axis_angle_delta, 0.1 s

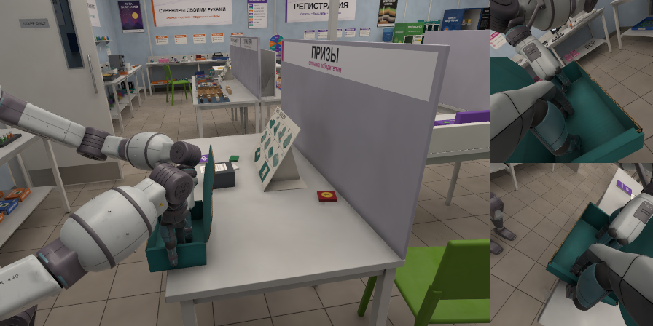R 687 -120 816, 0 -40 -92, 0 92 -40, 14, tips 25 53 147, 31 89 156, 6 87 153. L 709 51 803, -2 0 -100, 0 100 0, 47, tips 21 -25 153, 30 -93 155, 6 -92 155. Base. Camera 791 -833 1400, 13 91 -39, 99 -16 -3

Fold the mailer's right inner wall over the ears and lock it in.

right position: 0.1 -0.3 0.1; rotation: 0.45 0.02 -0.89 1.1; gripper: 2.3; thumb: 0.0 -0.6 0.1; index: 0.0 0.5 0.0; middle: 0.0 0.5 0.0
left position: -0.1 0.1 -1.1; rotation: 0.72 0.68 0.15 0.6; gripper: 5.0; thumb: 0.0 0.2 0.0; index: 0.1 0.1 0.0; middle: 0.0 -0.3 0.2
base: 0.0 0.0 0.0
